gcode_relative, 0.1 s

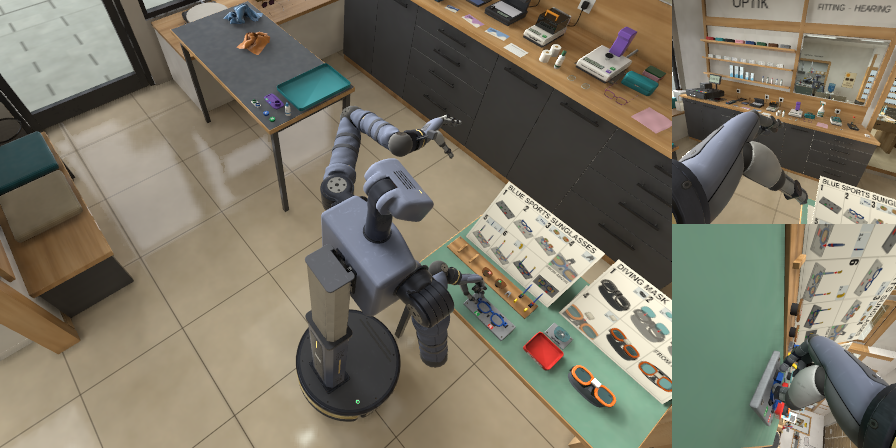R 439 -223 875, 5 -82 -57, 100 6 0, 10, tips 15 29 124, 15 66 125, 6 43 71, -10 41 63, -22 40 57. L 478 150 1403, 69 -44 -57, -70 -62 -36, 96, tips 15 12 123, 21 -106 124, 4 -106 125, -13 -107 122, -28 -104 102. Base. Camera -400 -448 2372, 32 46 -83, 83 -56 1

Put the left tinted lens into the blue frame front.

T1 G91 G1 X0.0 Y0.0 Z0.0 A0.0 B0.0 C0.0 S11.1
T1 M100 (middle) -0.1 0.9 1.8
T1 M100 (ring) 0.0 0.2 1.4
